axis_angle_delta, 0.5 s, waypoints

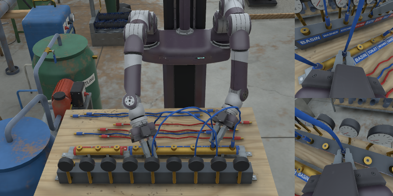R 702 -129 96, 63 35 -69, 49 -87 0, 13. L 576 114 65, 66 -46 -60, -57 -82 0, 13. Base. Camera 1736 -17 1084, -82 -9 -57, -7 100 -5

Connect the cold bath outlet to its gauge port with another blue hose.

right position: -0.1 -0.1 -0.5; rotation: 0.05 0.16 0.99 3.2; gripper: 0.0
left position: 0.0 -0.1 -0.3; rotation: 0.07 0.26 -0.96 3.6; gripper: 0.0
base: 0.0 0.0 0.0
